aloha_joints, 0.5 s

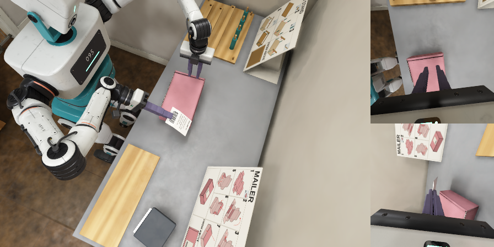R joints 111 28 -109 138 -145 89 25, 483 -64 172, 88 11 -47, -47 2 -88, 0. L joints 118 33 -112 86 -67 86 -39, 507 183 144, 0 0 -100, 100 5 0, 26. Torso joints 351. Base. Camera 629 -389 959, -9 37 -92, 94 34 5
[2.055, 0.576, -1.949, 1.505, -1.163, 1.502, -0.685, 0.20, 1.932, 0.487, -1.898, 2.411, -2.526, 1.552, 0.445, 0.00, 0.351, 0.000, 0.000, 0.000]

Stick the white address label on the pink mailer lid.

[2.054, 0.576, -1.950, 1.506, -1.164, 1.500, -0.685, 0.20, 1.883, 0.107, -1.805, 2.201, -2.453, 1.636, 0.496, 0.00, 0.352, 0.000, 0.000, 0.000]
